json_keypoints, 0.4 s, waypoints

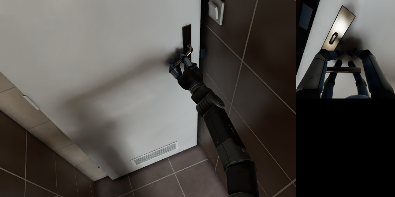R 735 102 993, 70 71 0, -70 69 20, 30, tips 0 -19 147, 18 0 147, -7 27 149, -27 2 150. Camera 135 -155 1613, 49 38 -78, 42 -89 -17
{"arm": {"points": [651.1, 16.6, 993.2, 752.8, 84.9, 988.5, 718.1, 119.1, 998.5], "thumb": [0.0, -18.9, 146.7], "index": [18.2, 0.2, 146.7], "middle": [-6.7, 26.8, 149.0], "ring": [-27.1, 2.0, 149.6]}}

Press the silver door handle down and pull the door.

{"arm": {"points": [584.4, -12.9, 1000.9, 689.2, 46.9, 988.9, 669.1, 73.9, 999.1], "thumb": [0.0, -19.0, 146.7], "index": [18.9, 0.2, 147.0], "middle": [6.4, 14.7, 144.4], "ring": [-16.1, -3.9, 145.6]}}
